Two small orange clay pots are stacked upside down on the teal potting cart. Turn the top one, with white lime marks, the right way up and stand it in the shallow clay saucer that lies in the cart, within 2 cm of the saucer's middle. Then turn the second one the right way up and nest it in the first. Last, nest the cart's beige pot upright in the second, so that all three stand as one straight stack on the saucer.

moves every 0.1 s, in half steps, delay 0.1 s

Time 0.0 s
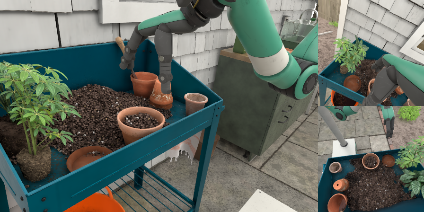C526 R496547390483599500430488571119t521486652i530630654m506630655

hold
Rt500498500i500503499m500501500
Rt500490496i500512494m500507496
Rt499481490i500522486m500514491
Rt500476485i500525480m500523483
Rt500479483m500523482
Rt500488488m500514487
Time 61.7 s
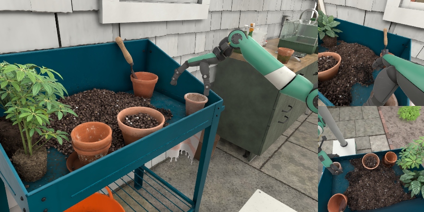C526 R545593497481594472414498551119t522480649i530636650m506637651

R554502567502482494500
R539504547502486494500
R521502528502492496500
R508502512
hold
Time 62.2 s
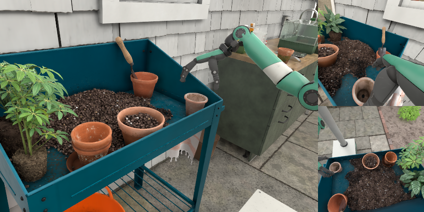C526 R555593508487595472409500542119t522480649i530636650m506637651

hold
hold
hold
hold
hold
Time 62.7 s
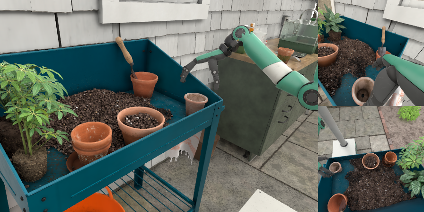C526 R555593508487595472409500542119t522480649i530636650m506637651

hold
hold
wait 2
R500522496t500504503i500495503m500496503
R498546490m500495503
R497554488t500506503i500493503m500495503
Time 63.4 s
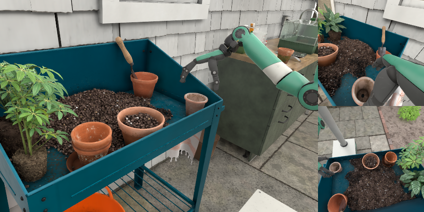C526 R554597507487595472409500542119t522481650i530634652m506635653

R498552490t500507502i500493502m500494501
R499538493t500506502m500494501
R498524495i500497501m500495500
R499512497i500494500m500495500
Rt500503500m500495500
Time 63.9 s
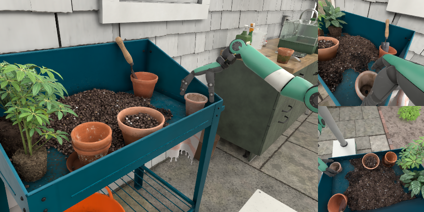C526 R554607505487595472409500542116t522490653i530626655m506626654

Rt500505500i500496500m500495500
Rt500505500i500502500m500495500
Rt500505500m500495500
Rt500505500m500499500
Rt500505500m500501500
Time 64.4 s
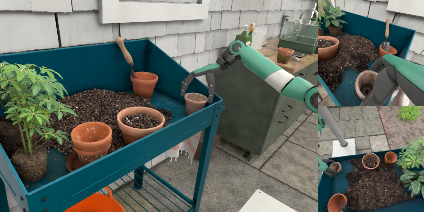C526 R554608505487595472409500542105t522496653i530623655m506620654

Rt500508501i500494501m500497500
Rt500517502i500487502m500492500
Rt501525501i500483502m500488500
hold
Rt501526501i499484502m501488500
hold
R500496500
R497488497
R491476490500502500500
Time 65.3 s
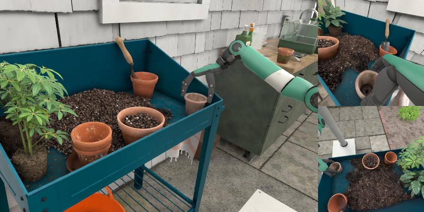C526 R554607505487595472409500542100t522499654i530620655m506619654

R477460477499506502500
R464446463497508503500
R450440448495512502500
R442442438495514502500
R438444432496516505500
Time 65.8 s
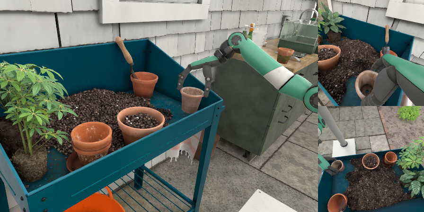C526 R542593493483594471413500550100t522499654i530620655m506619655

R436446431496516505500
R436448431496516505500
R437452429494516504500
R436454427494516504500
R436456427496516505500
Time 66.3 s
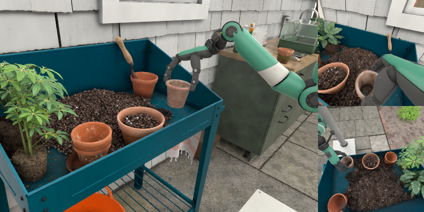C526 R526581475476592470422500562100t522499654i530620655m506619655

R435460424496516505500
R435464422496516505500
R434466422497516503500
R434468422497516503500
R434474420497516503500
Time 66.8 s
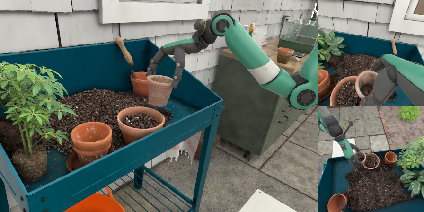C526 R505570451468591472434500575100t522499654i530620655m506619654

R435478418497518503500
R433482417497518503500
R433488417498516504500
R433494417499516502500
R433500417499518502500
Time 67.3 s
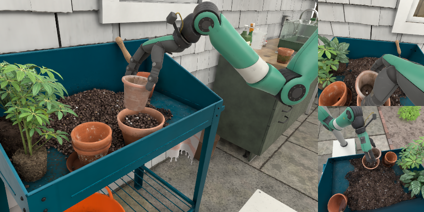C526 R488567431463590476447500585100t522499654i530620655m506619654

R433508417499518502500
R434516420500516500500
R438522430500516500500
R447522445500514500500
R465518465500508500500
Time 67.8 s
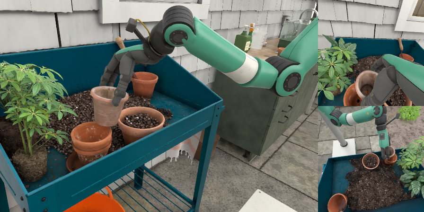C526 R470571409459590483462500592100t522499654i530620655m506619655

R481510483500504500500
R493504495
hold
hold
R499498502
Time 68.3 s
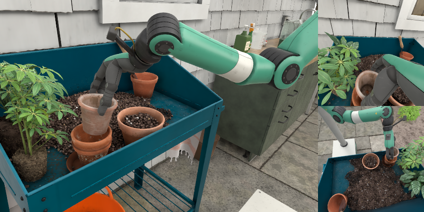C526 R466574406459590484465500594100t522499654i530620655m506619654

hold
hold
hold
hold
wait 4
R498506499
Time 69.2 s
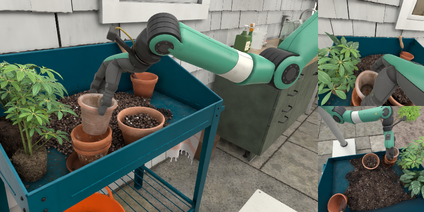C526 R465574406459590484465500593100t522499654i530620655m506619654

R496516498501502498500
R494532498502502494500
R491542496503500493500
R487550494503500493500
R487550494503500493500
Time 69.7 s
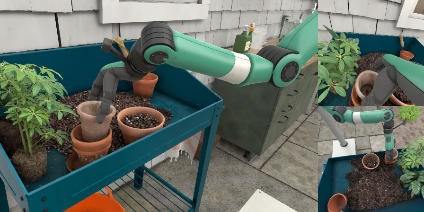C526 R463584405464592487465500594100t522499654i530620655m506619655

R491544496501500492500
R493532497501500494500
R494522499502500496500
R496518498
R498510499501500498500
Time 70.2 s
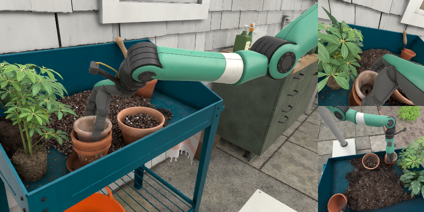C526 R461594404469594488465500594100t522499654i530620655m506619655

R498504499
hold
hold
hold
hold
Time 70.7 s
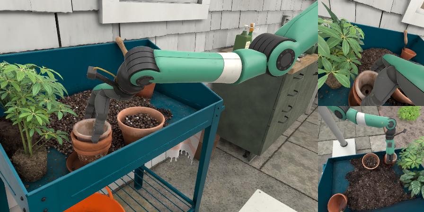C526 R461594404469594488465500594100t522499654i530620655m506619655

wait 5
Rt501523501i499486502m501490500
Rt500510501i500494501m500495500
Rt500499500i500501500m500501500
Rt500499500
Rt500499500i500502500m500502500
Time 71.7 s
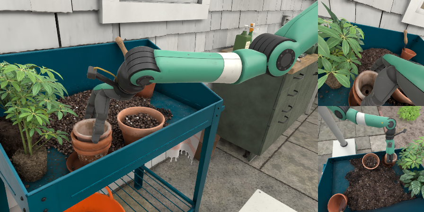C526 R461594404469594488465500594103t521497653i530621655m505620655

R500496500t500499500i500502500m500502500
R502494501t500496500i500503500m500504500
R506484502t500490499i500509498m500509500
R515466504t500485496i500514494m500514497
R528448505t500485493i500514492m500515494
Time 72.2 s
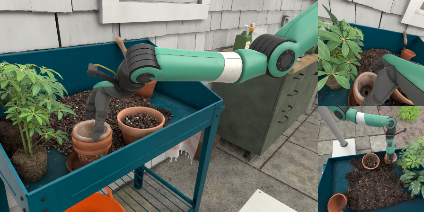C526 R463590405469594488465500594119t521487652i530632653m505630654

R544436510t500490494i500505496
R557430514i500504497
R565426515t501498499
R570426515t502497498
R565430515t500499499
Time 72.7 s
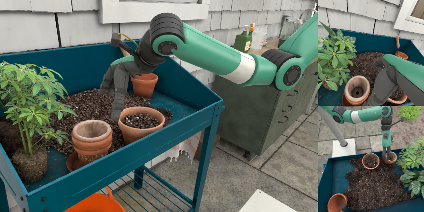C526 R477572408468594488465500594119t522477647i530639648m505640649

R555440513
R540458508
R525472507
R512488503
hold
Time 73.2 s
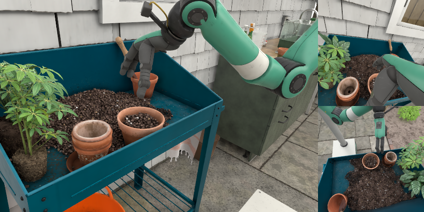C526 R488560410469594488465500594119t522477647i530639648m505640649

hold
hold
hold
hold
hold
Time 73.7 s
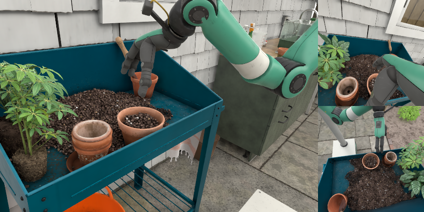C526 R488560410469594488465500594119t522477647i530639648m505640649

hold
hold
hold
hold
hold
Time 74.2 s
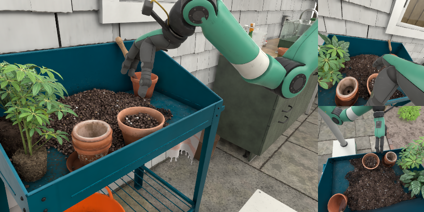C526 R488560410469594488465500594119t522477647i530639648m505640649

hold
hold
hold
hold
hold
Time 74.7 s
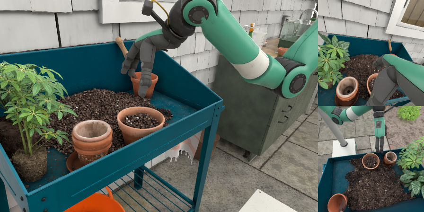C526 R488560410469594488465500594119t522477647i530639648m505640649

hold
hold
hold
hold
hold
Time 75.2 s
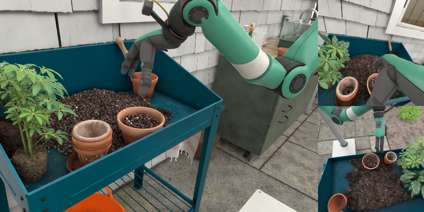C526 R488560410469594488465500594119t522477647i530639648m505640649

hold
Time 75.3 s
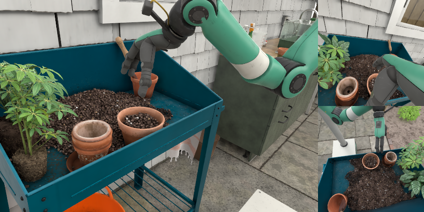C526 R488560410469594488465500594119t522477647i530639648m505640649

hold
hold
hold
hold
hold
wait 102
done
